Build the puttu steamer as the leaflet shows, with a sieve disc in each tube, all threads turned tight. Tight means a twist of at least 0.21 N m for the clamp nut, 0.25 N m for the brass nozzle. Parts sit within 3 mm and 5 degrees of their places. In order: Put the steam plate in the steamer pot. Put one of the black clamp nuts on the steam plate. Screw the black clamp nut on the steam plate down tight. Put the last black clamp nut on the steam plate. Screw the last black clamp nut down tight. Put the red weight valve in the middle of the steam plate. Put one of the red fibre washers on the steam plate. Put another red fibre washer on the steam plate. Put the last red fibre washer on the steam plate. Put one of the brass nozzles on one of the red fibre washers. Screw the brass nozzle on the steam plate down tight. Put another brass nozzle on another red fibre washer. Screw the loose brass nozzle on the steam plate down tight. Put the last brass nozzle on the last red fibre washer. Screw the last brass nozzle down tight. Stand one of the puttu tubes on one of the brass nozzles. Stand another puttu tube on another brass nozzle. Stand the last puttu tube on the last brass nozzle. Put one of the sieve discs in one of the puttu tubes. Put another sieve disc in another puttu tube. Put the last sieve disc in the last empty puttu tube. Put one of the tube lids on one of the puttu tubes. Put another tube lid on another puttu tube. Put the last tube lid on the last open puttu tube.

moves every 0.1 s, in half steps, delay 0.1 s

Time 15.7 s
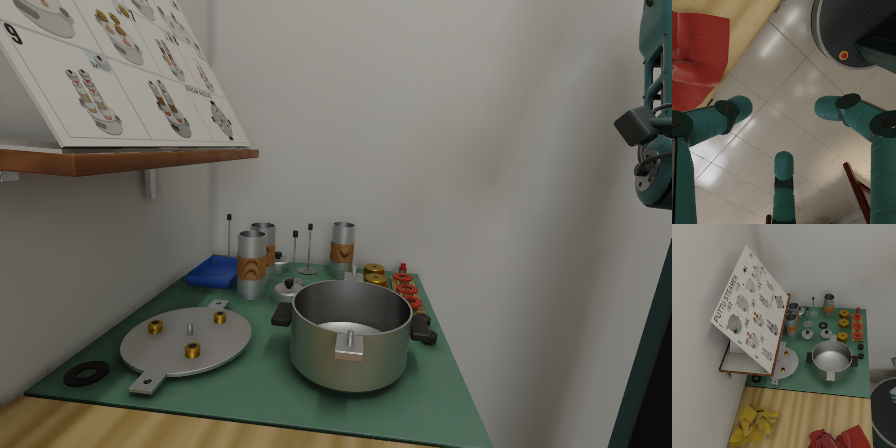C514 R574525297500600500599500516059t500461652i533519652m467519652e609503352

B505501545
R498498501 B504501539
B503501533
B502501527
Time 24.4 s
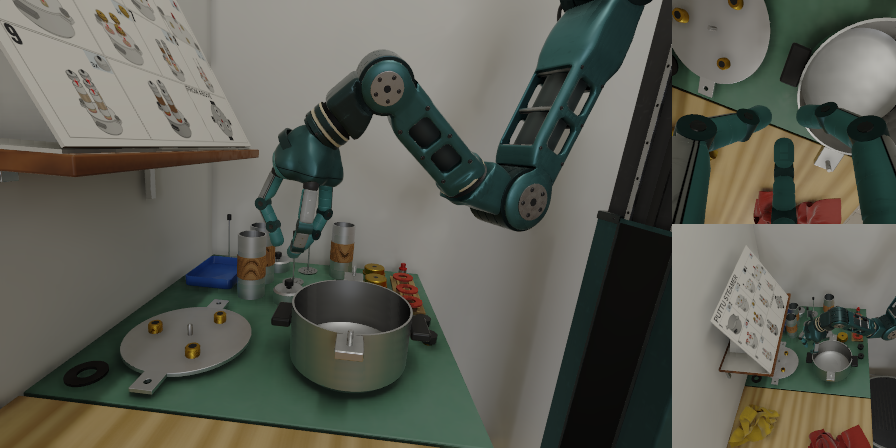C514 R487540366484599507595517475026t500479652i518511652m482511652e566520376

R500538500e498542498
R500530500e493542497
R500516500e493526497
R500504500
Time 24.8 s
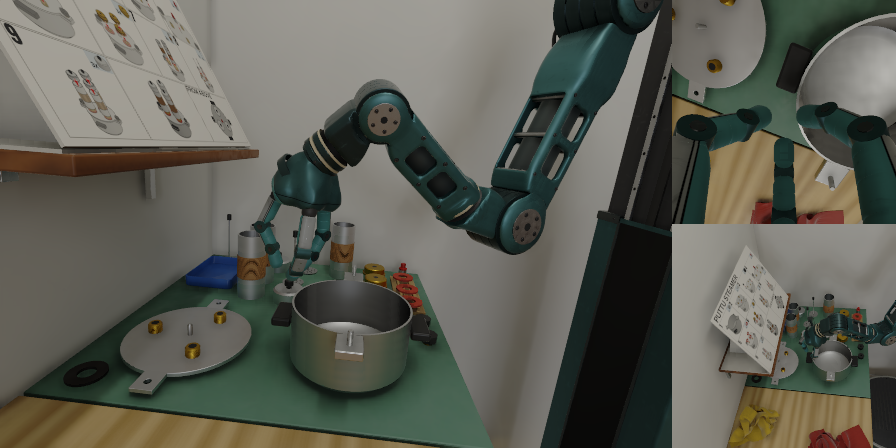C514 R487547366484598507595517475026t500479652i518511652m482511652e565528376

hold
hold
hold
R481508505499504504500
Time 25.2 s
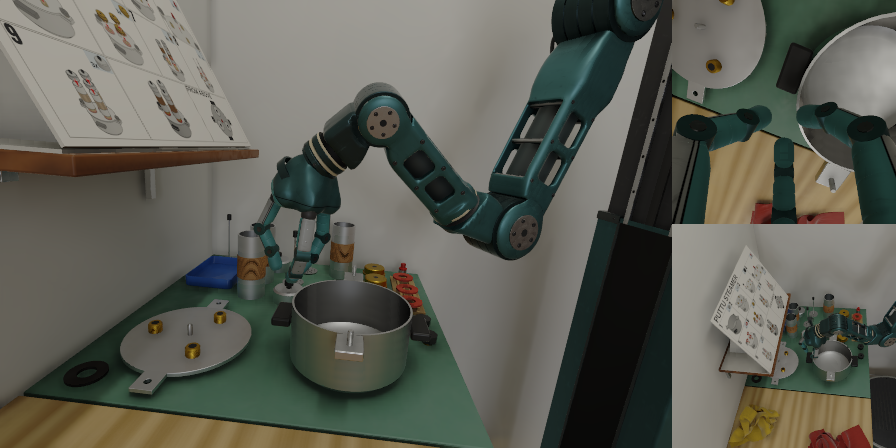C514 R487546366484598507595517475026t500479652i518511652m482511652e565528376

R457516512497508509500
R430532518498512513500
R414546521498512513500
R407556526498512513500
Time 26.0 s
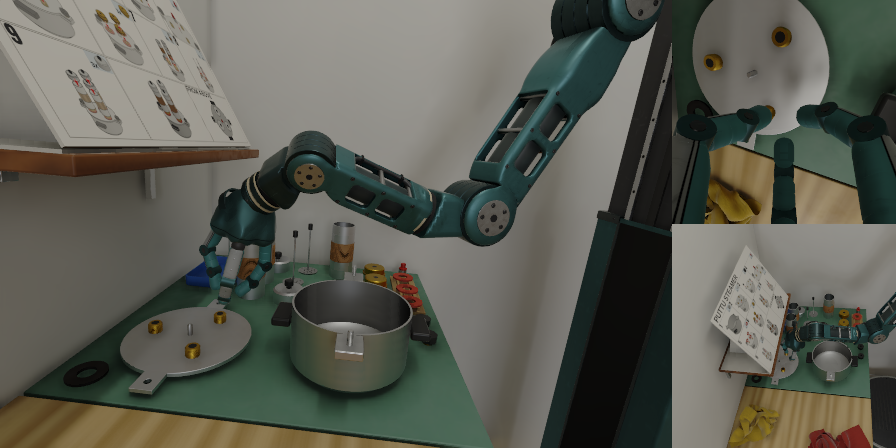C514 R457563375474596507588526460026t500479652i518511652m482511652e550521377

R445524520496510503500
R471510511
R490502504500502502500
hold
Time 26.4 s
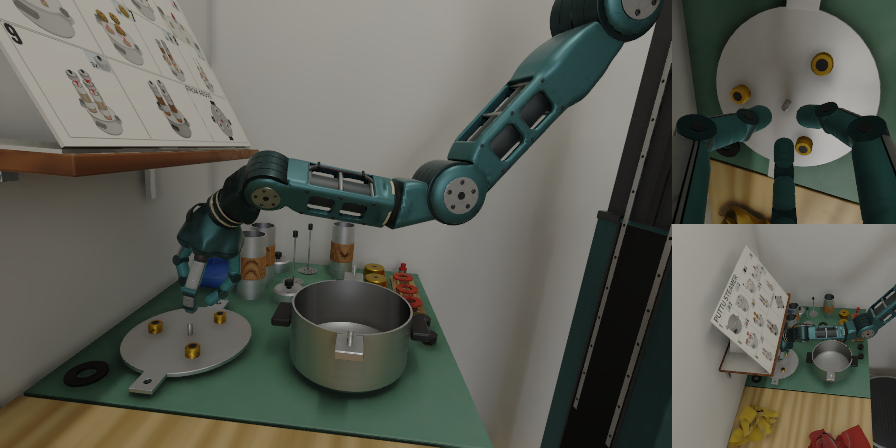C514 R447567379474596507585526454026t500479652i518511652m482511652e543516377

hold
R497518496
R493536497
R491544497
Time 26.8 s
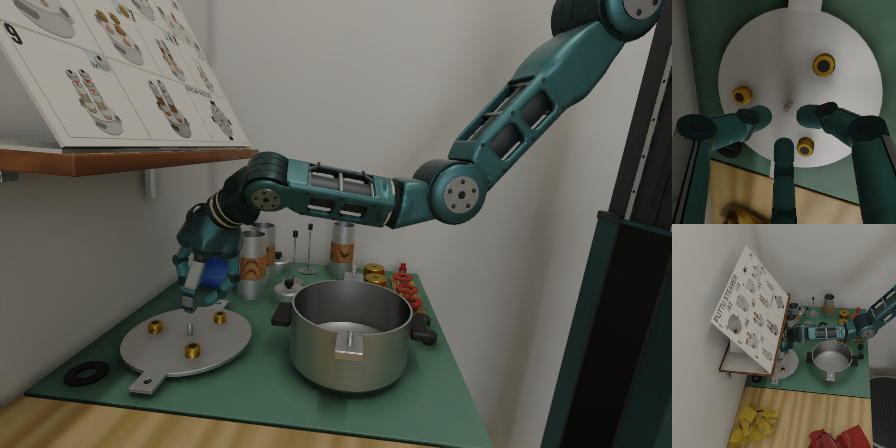C514 R447570378473596507585527454026t500479652i518511652m482511652e542516377

R491542497
R494538499
R494532501
hold
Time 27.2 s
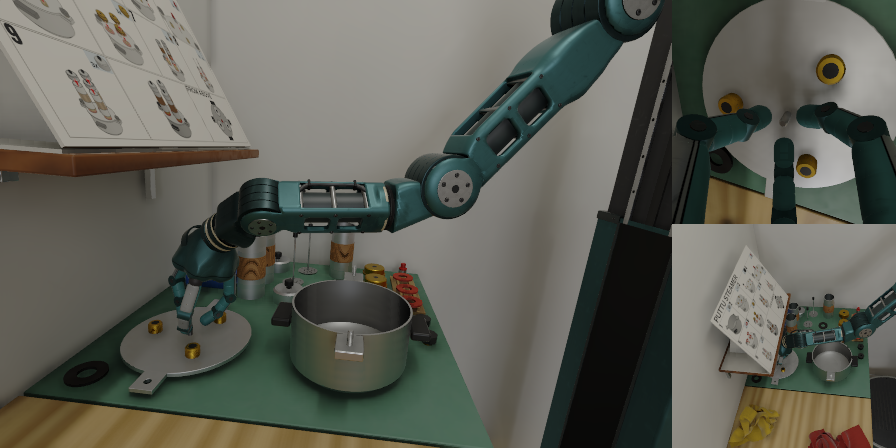C514 R446578378474596507585527454026t500479652i518511652m482511652e539513377

R498506500
hold
Rt500504500i496497500m504498500
hold
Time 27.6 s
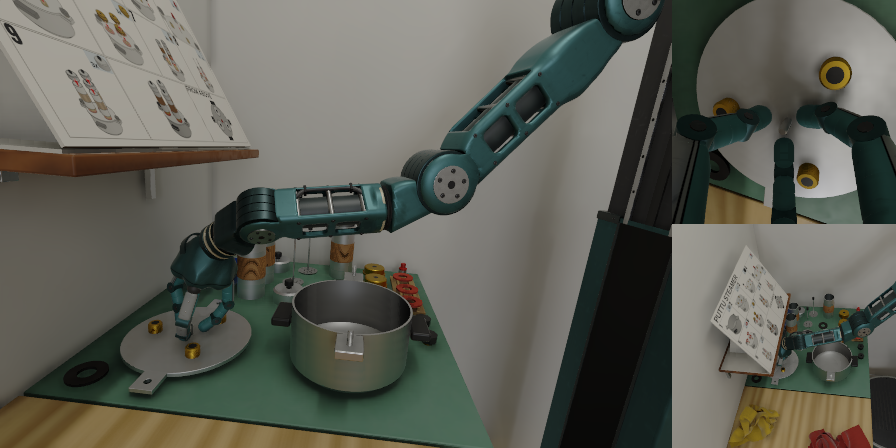C514 R445579378473596507585527454026t500479652i518511652m482511652e539513377

Rt500504500m504497500
Rt500504501i495497500m505497500
Rt500504501
Rt500504500i495497500m505497500
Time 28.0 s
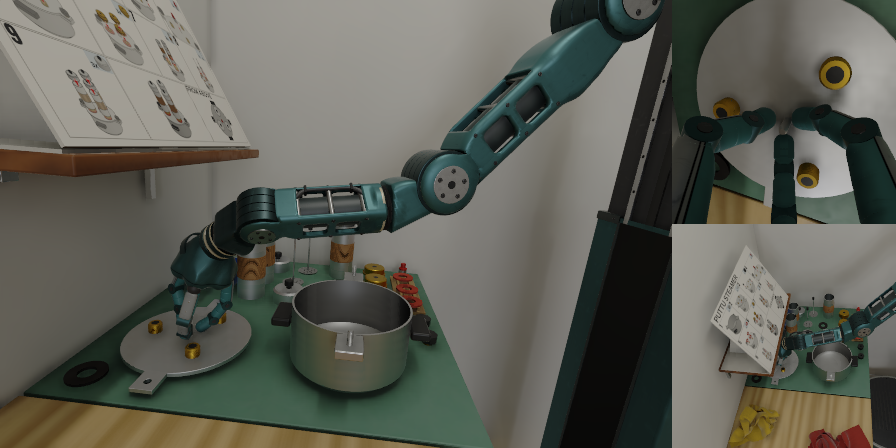C514 R445579378473596507585527454014t500484653i513508653m487508653e539513377

Rt500506500i495497500m505497500
Rt500506500i495497500m505497500
Rt500505500i495497500m501500500
Rt500504497i494497496m506496496
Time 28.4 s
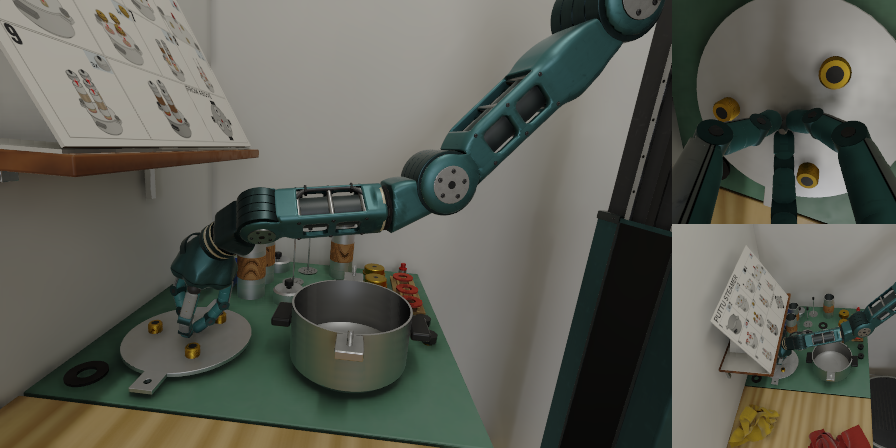C514 R445579378473596507585527454006t500489653i510505653m490506654e539513377

Rt500510493i486492490m515492490
Rt500515490i481489485m521488485
R500492500t500512493i485491490m517491489
R500476500
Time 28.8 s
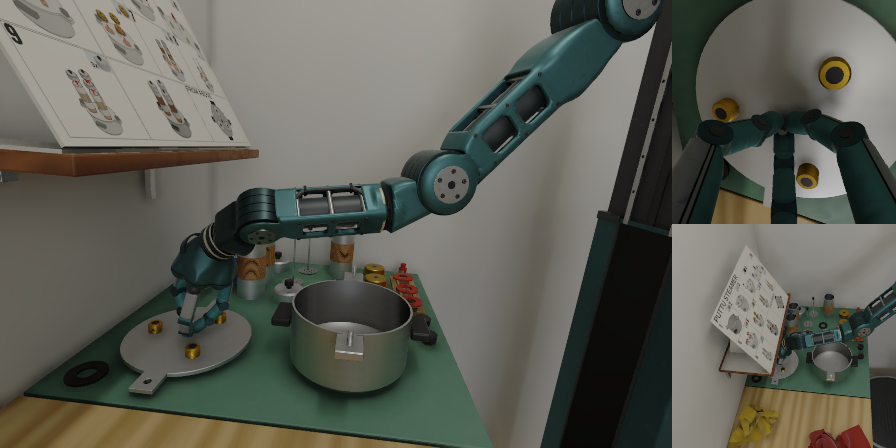C514 R445580378474596507585527454003t500490652i508504652m491505652e539513377

R500462500t500512493i484491489m518490489
R500456500t500514492i482490487m520489487
R500464500t500515491i480489485m522488485
R500478500i479488485
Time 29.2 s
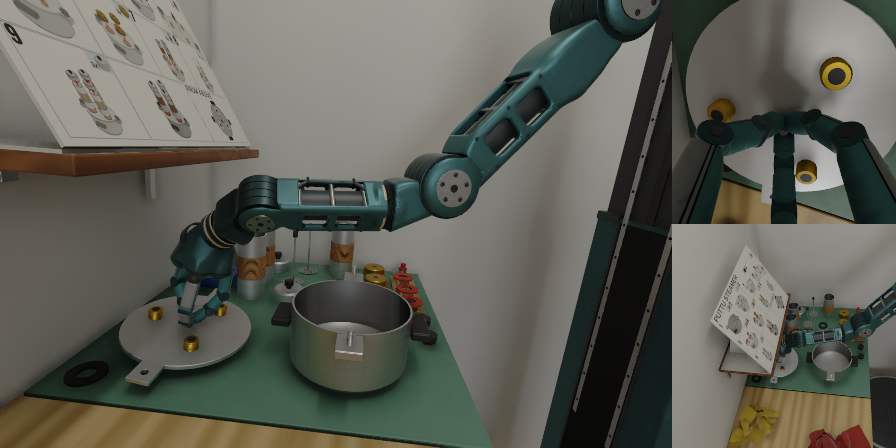C514 R445573378473596507585527454002t500491652i508504652m491505652e540514377

hold
hold
hold
R510476498501496506500
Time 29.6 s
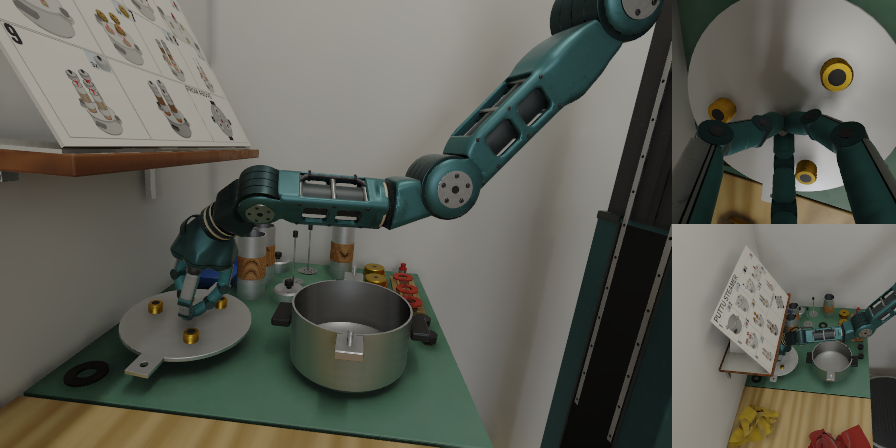C514 R445572378474596507585527454002t500491651i508504652m491505652e540515377

R522454496500492510500
R535440494500492510500
R546434494501494508500
R550434493
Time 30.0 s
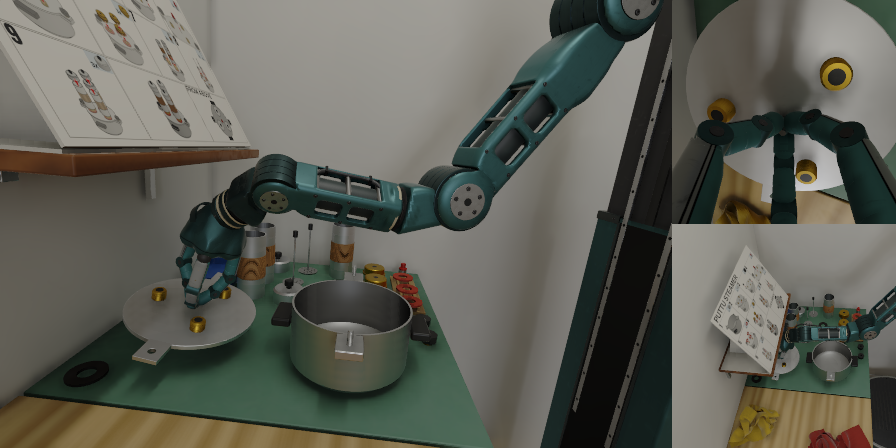C514 R450564377468594506585532458002t500491651i508504652m491505652e550521378

R547438492501498504500
R547440492
R552440493498500502500
R559434492500502502500
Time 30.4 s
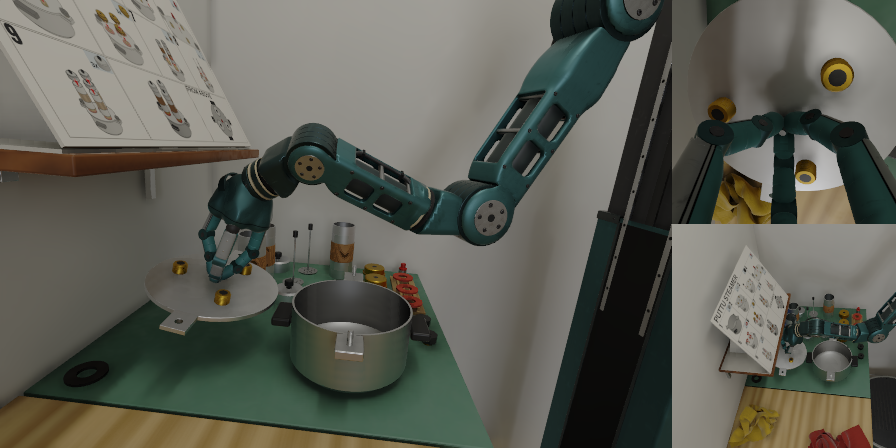C514 R460551376465594506585534459002t500491651i508504652m491505652e557525378

R570428492500502502500i479489486m522487484
R579422490
R585424489500502498500i479489486
R592428490i479489485
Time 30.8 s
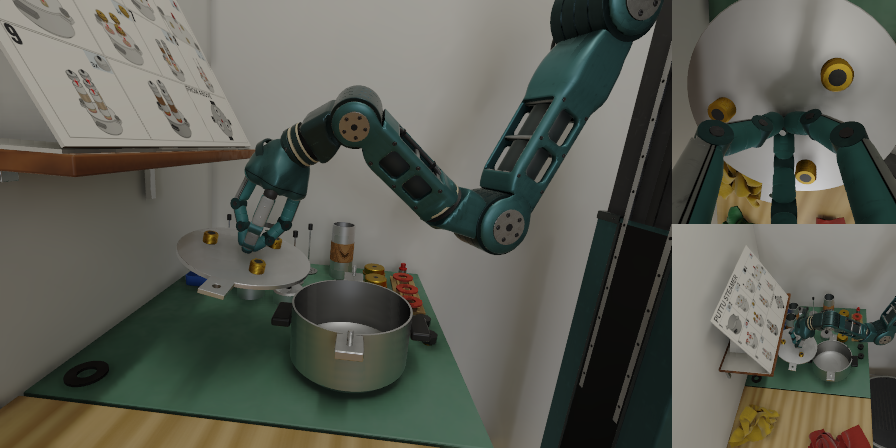C514 R474537374463593506584536458002t500491651i508504652m491505652e563527377

R598436491497504496500i479489485
R604450492497504492500i479489485
R606472493496502489500i479489485
R599512497495502485500i479490485
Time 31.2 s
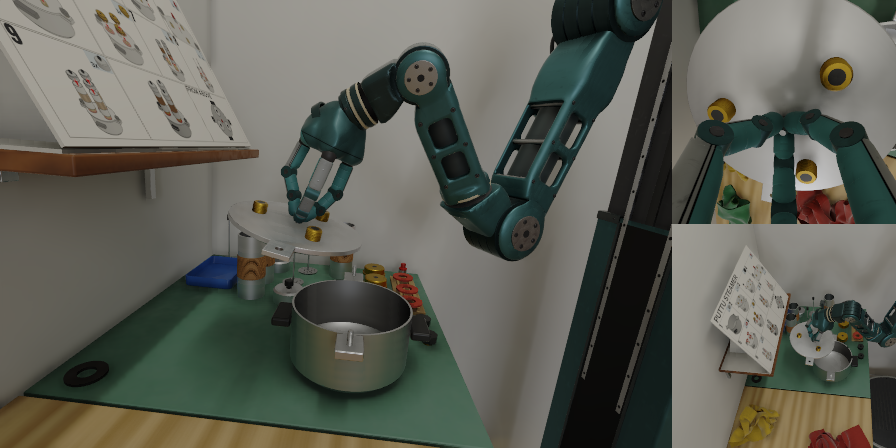C514 R495525372466594505584533456002t500491651i508504652m491505652e568529376

R584552504497502480500i479490485
R556584506497500480500i479490485
R532596509495500483500i479490485
R513582506496500489500i479490486
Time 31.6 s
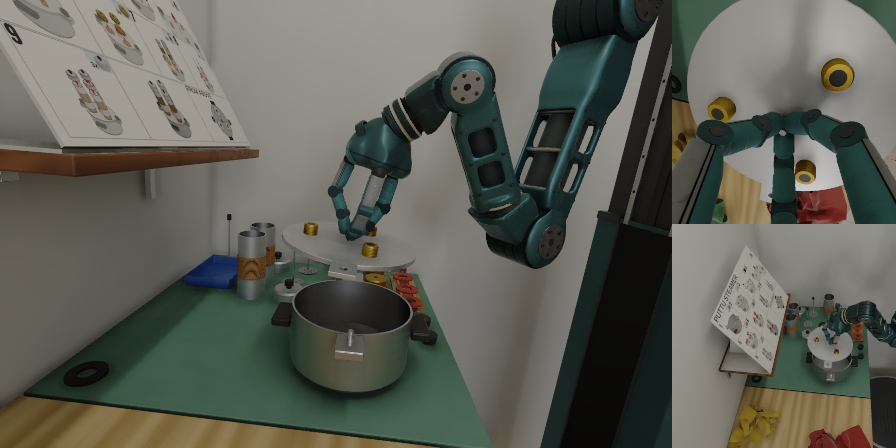C514 R509535372476597503587523455002t500491651i508504652m491505652e579532380

R505558503499500492500i479490485
R502528500500500498500i479490485
R502508500i479490485
Ri479490485
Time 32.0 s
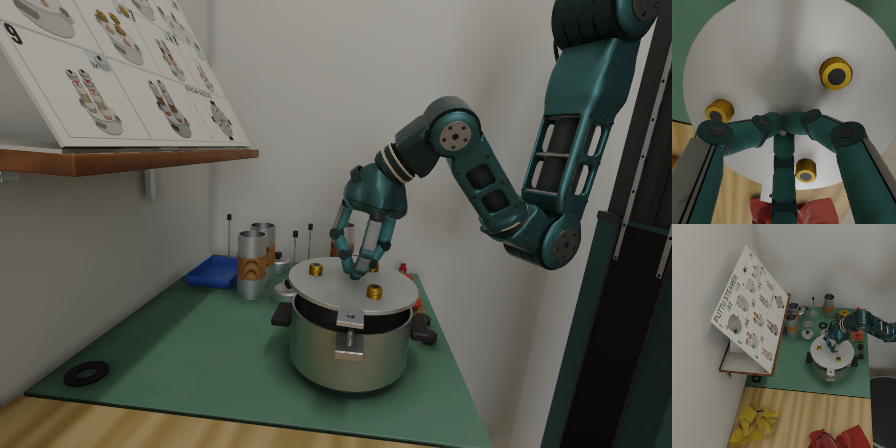C514 R511549373482598502588517455002t500491651i507504652m491505652e587533384

Ri479490485
Ri479490485
Rt499515492i479490485
R500502500500500498500i479490485m523487484
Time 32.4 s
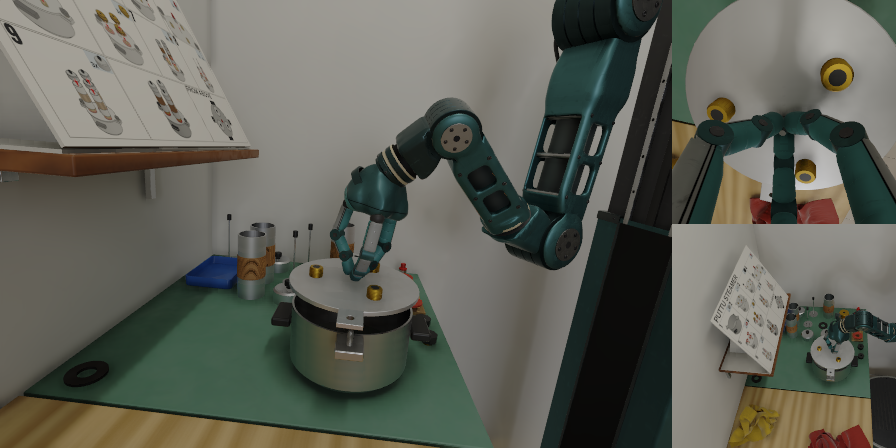C514 R511548373482598501588517455002t500491651i508504652m491505652e587533384

R500512502497500496500i479490485
R500518502497500496500i479490486
R500520502i479490486
R500514502i479490486
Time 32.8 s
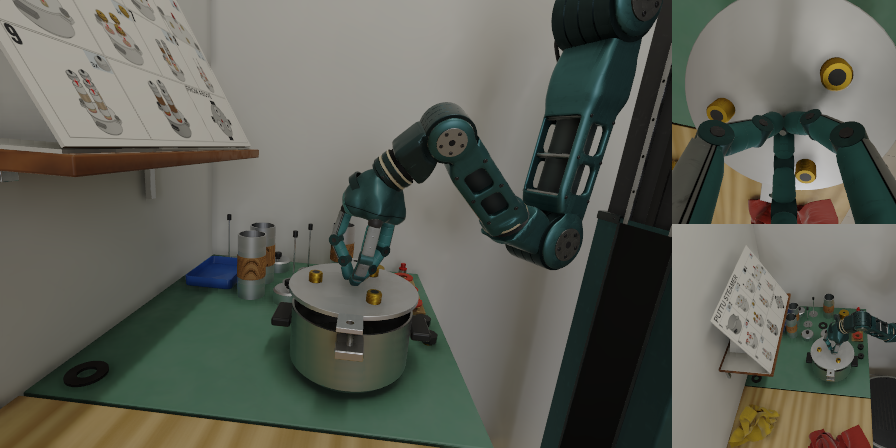C514 R511551373484599500588514455002t500491652i508504652m491505652e588533384

Ri478490485
R500498500i478490485
Ri478490485
Ri478490485
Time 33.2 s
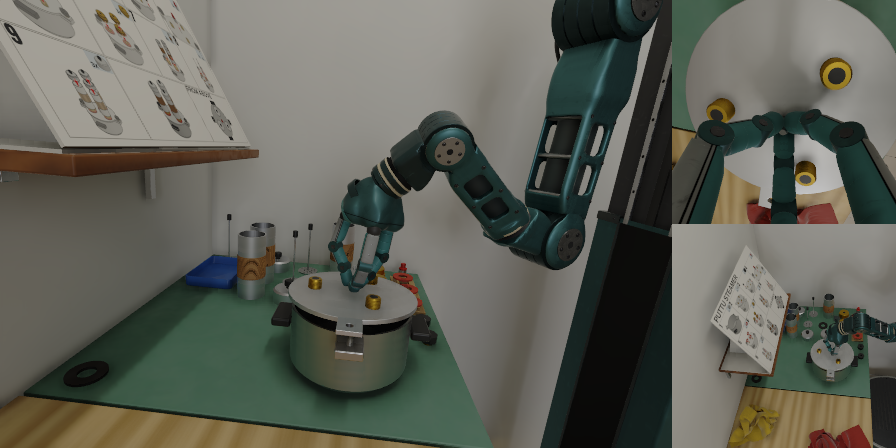C514 R511553373484599500588514455002t500491652i508504652m491505652e589533384

R502490500i478490485
R502478500i478490485
R500468500t499515492i478490485
R500464500i478491485
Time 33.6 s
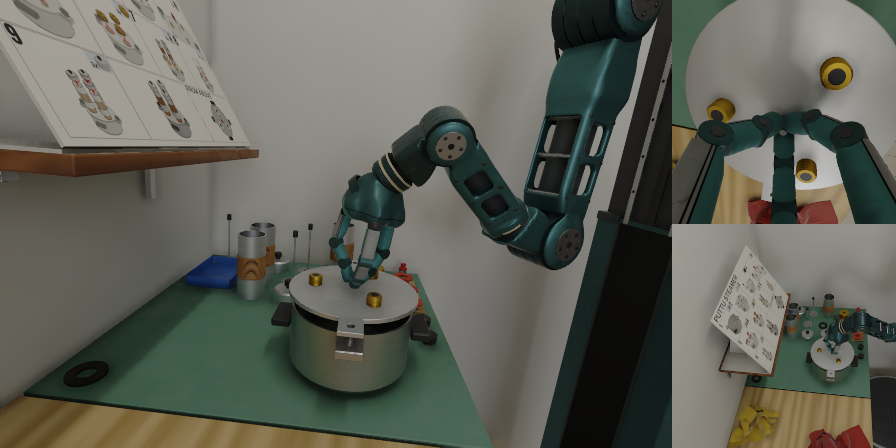C514 R511550373484599500588514455002t500491652i508504652m491505652e587533384

R500474500t499514492i478491485
R500494500t499515491i478491485
R502506500t499515491i478491485
Ri478491485
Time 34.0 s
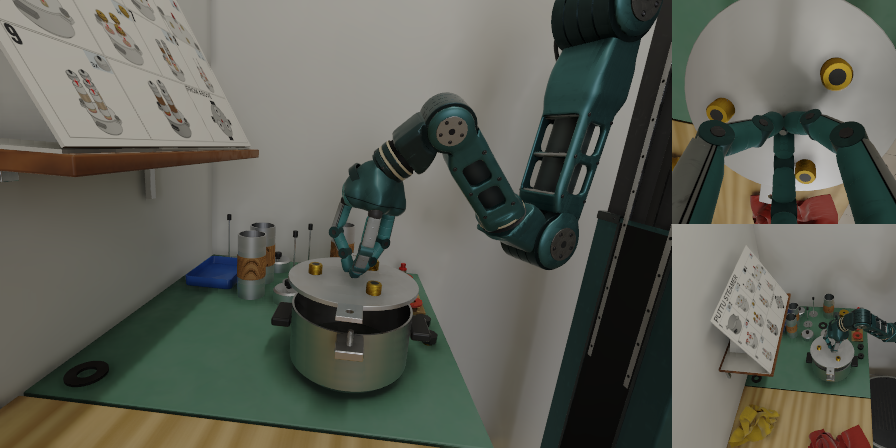C514 R511548373484599500588514455002t500491652i508504652m491505652e586533383

Rt499514492i478491485
Rt499514492i478491485
Rt499514492i478491485
R500502500t499514492i478491485
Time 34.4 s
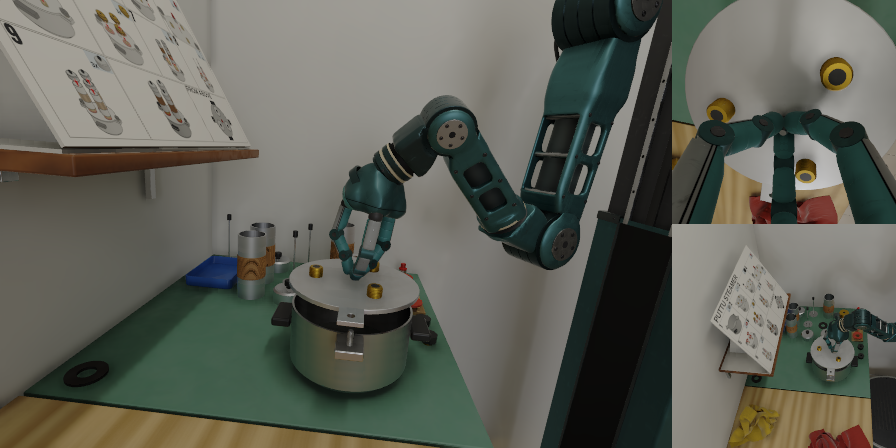C514 R511548373484599500588514455002t500491652i508504652m491505652e586533383

R500512500502498498500t499514492i478491485
R500520500t499514492i478491485
R500522500502498498500t499514492i478491485
R502516500t499514492i478491485
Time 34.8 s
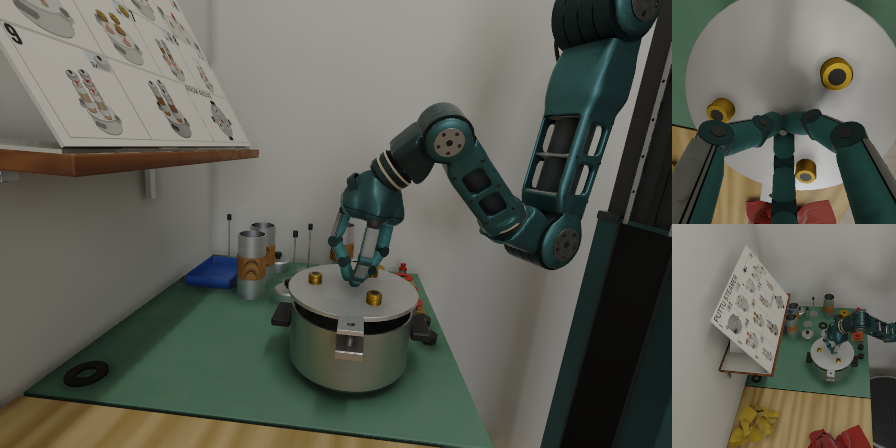C514 R511552373486599501589513456002t500491652i508504652m491505652e587533384

Rt499514492i478491485
Rt499514492i478491485
Rt499514492i478491485
Rt499514492i478491485
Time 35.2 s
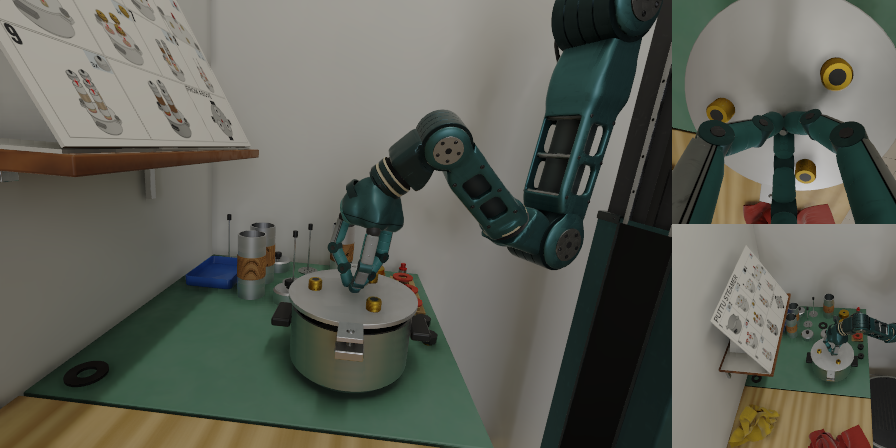C514 R511553373486599501589513456002t500491652i508504652m491505652e588533384

R500500500t499514492i478491485
R500506500500502502500t499514492i478491485
R500512502t499514492i478491485m523487483
R502514502500500502500t499514492i478491485
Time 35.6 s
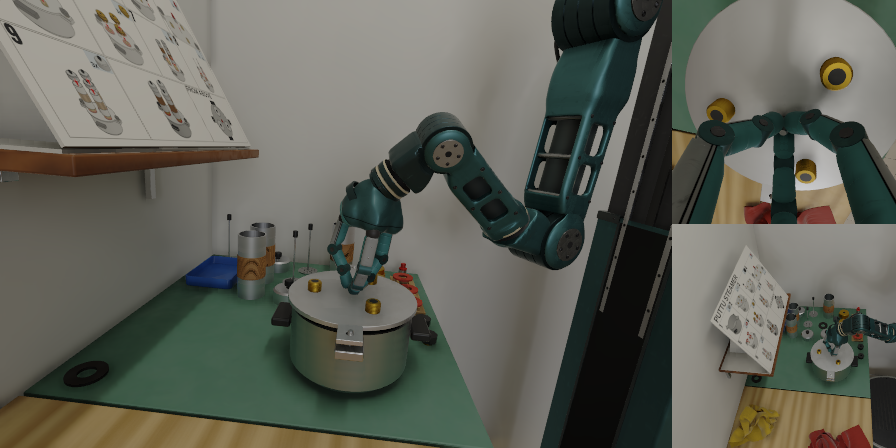C514 R511555373485599502588514456002t500491652i508504652m491505652e589533384

R502510500t499514492i478491485
Rt499514492i478492485
R500498500t499514492i478492485
Rt499514492i478492485
Rt499514491i478492485
R500500500t500507496i488496493m512493493
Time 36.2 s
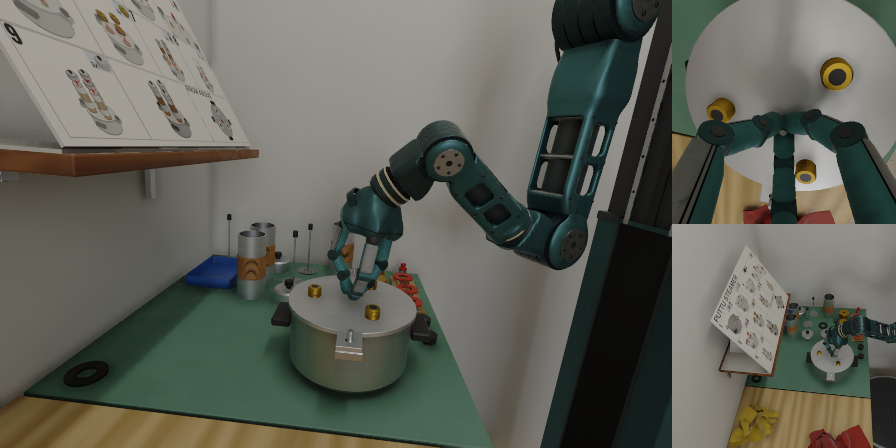C514 R511556373484599501588515456003t500490652i508505652m491505653e590533385

Rt500501500i499500500m501500500
Rt500499500i501500500m499500500
Rt500499500i501501500m499501500
Rt500498499i501501499m499501499
Rt500498499i502501499m498501499
Rt500491500i508505499m493504499
Ri508505500m493504500
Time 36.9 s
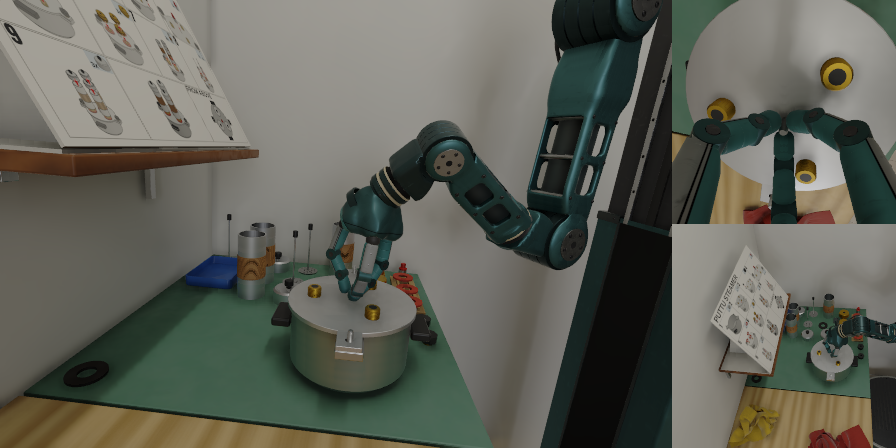C514 R511556373484599501588515456009t500487651i510506652m488507652e590533385

hold
hold
R500492500
R502478500
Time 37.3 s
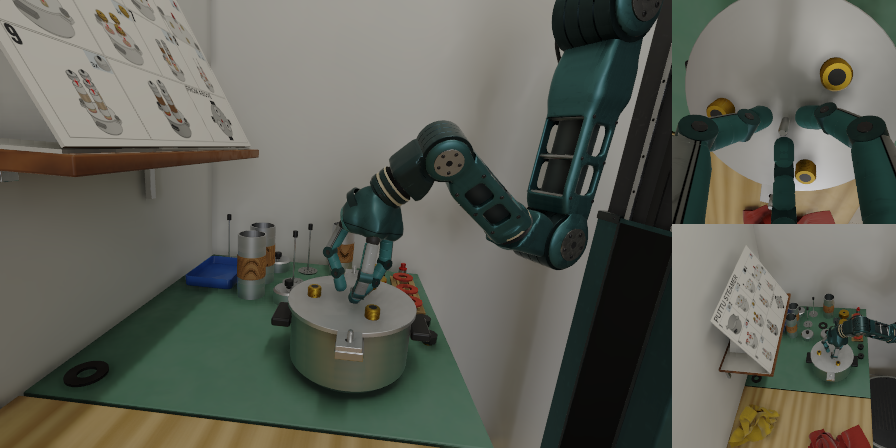C514 R511556373484599501588515456024t500480652i518510652m482510652e590533385

R504466499
R504464499
R502472500
R500486500
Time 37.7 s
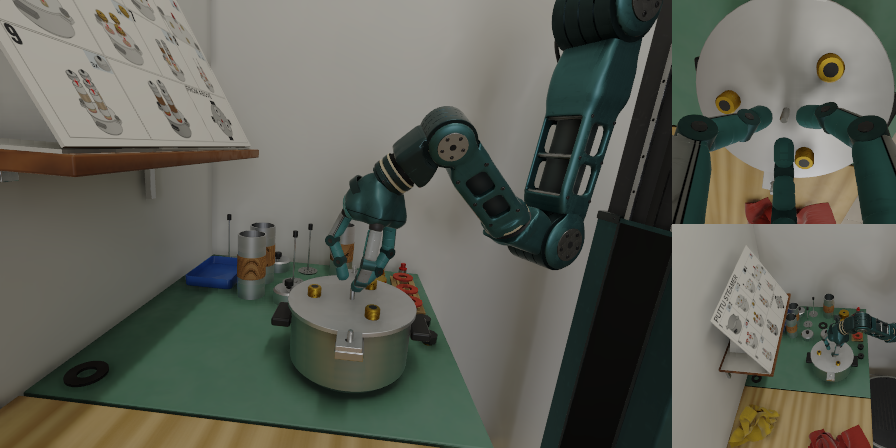C514 R512550373484599501588515456025t500480652i518510652m482510652e587533384

hold
hold
hold
B497500500
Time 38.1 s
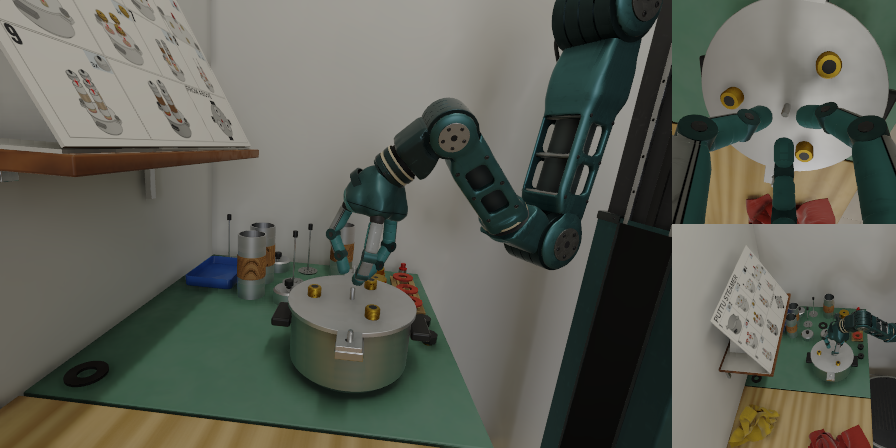C514 R512549373484599501588515456025t500480652i518510652m482510652e587533383

B487500500
B472500500
B458500500
R512494500 B447500501
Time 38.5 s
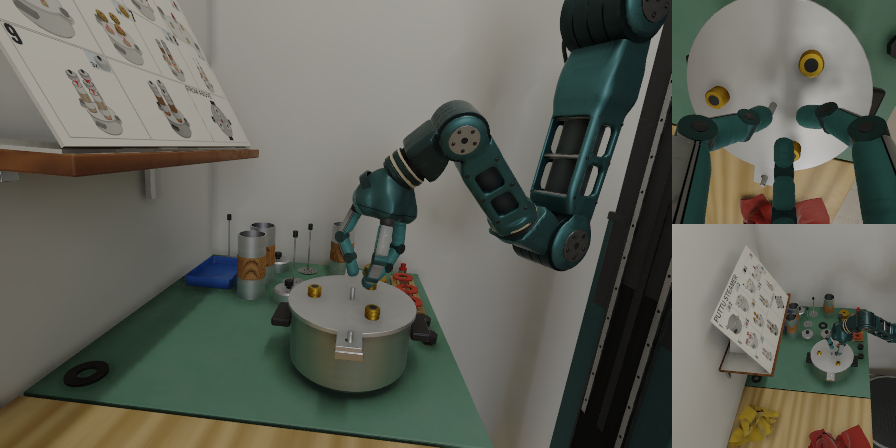C514 R520550373485599501589514456025t500480652i518510652m482510652e596533383

B440500501
B436500501
B438500500
B443500500
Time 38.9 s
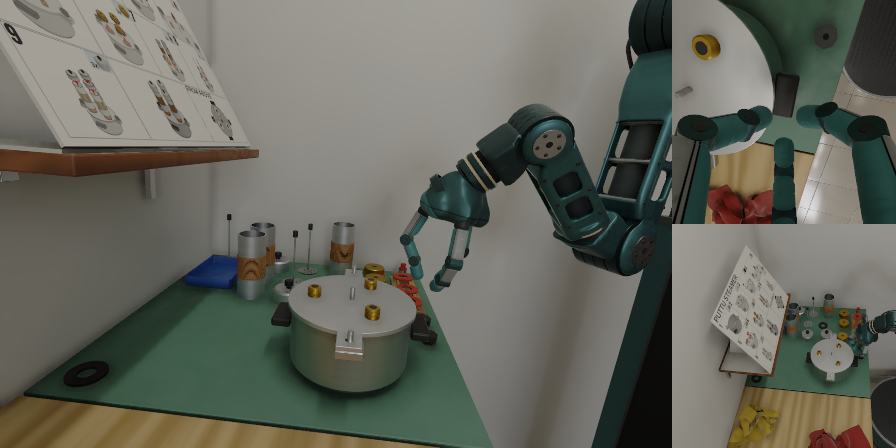C514 R547549372484599501588515456025t500480652i518510652m482510652e621533382

B452500500
B465500500
B480500500
hold
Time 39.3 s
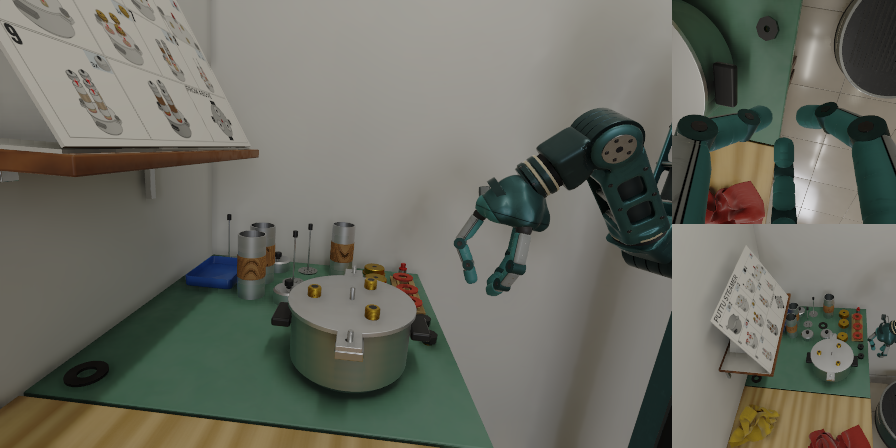C514 R563548371484599502588515456025t500480652i518510652m482510652e637533381

hold
hold
hold
hold
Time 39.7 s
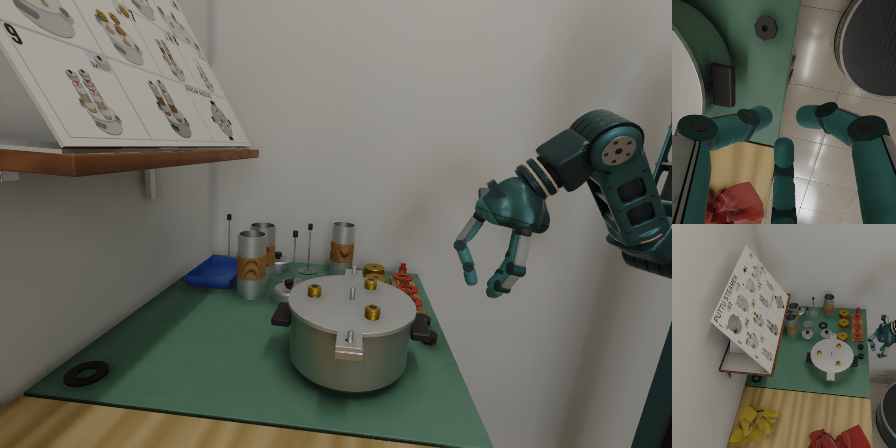C514 R561549371485599501589514456025t500480652i518510652m482510652e637533381

R494510513500498498500t500497500i502501500m498501500
R478528526501496496500t500491500i507504500m493504500
R463550543501494494500t500488500i510506500m490506500
R457566554499492492500m492505500
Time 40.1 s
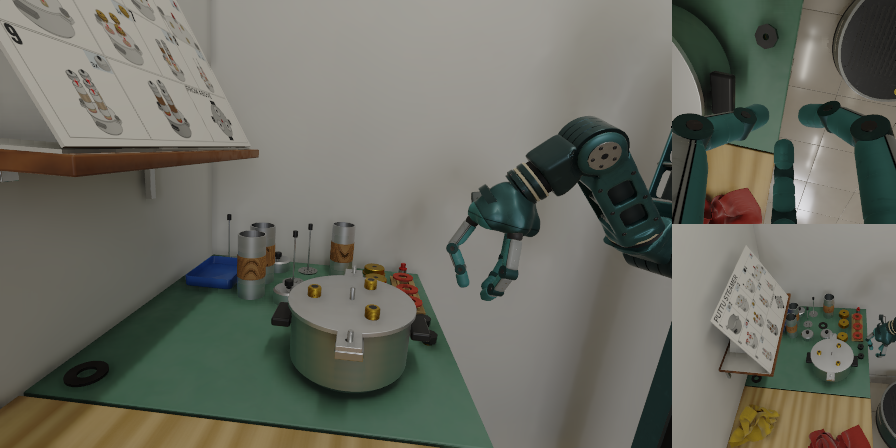C514 R558554376487599502590512458038t500472652i523513652m477513652e636533382

R458574562498494488500
R462572561500496488500
R472558550500498488500
R480542534500498488500
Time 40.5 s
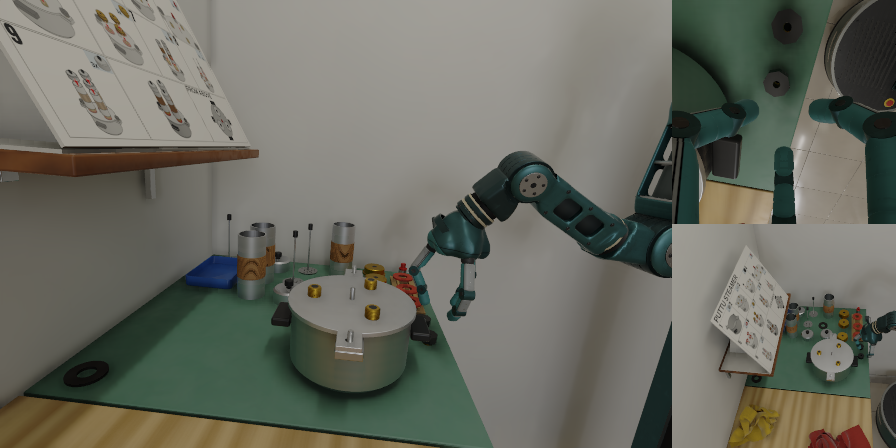C514 R551568387496600500592503461048t500467652i528516652m472516652e631532383

R489522516
hold
hold
hold
